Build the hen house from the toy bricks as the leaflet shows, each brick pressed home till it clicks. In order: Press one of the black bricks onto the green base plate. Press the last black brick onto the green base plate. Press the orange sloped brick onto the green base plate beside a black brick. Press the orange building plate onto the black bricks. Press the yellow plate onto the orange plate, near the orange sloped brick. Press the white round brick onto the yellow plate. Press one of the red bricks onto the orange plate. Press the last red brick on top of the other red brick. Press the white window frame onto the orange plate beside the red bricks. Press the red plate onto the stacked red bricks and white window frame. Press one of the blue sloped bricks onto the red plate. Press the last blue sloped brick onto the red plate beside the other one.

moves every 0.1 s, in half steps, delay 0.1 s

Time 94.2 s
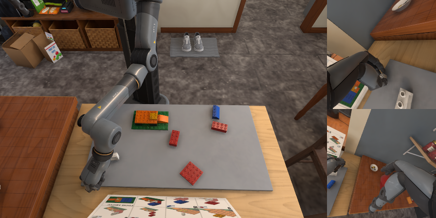C555 R399566374500600500455500410096t517487622i529606623m506607625r482607621e344549448 L442677303499600499553501585016t517469623i525437624m506437624r487460567e482630408

Lt500496500i500504500m500505500
Lt500496500i500504500m500504500
Lt500500499i500501500m500500499
Lt501487496i500506498m500505497r500500498
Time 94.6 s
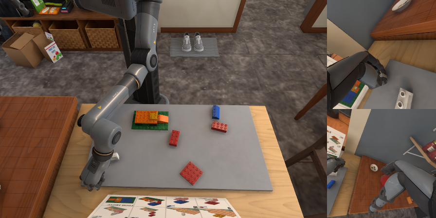C555 R399566374500600500455500410096t517487622i529606623m506607625r482607621e344549448 L442677303499600499553501585010t517467624i525441625m506442625r487460567e483630408

Lt503476490i499511495m500510494r500500497
Lt504469486i499515493m500514493
Li499515493r500500497
L499492502t504470486i499517493m500515493r500500497
